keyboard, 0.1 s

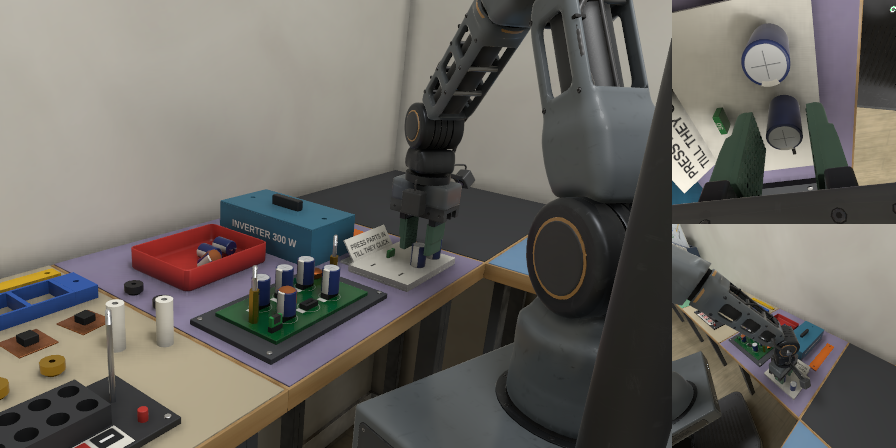R 159 326 914, 1 100 0, 80 0 -60, 33. Base. Camera 378, 2 32 95, 100 -7 0

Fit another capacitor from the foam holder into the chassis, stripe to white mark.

> f3 s1
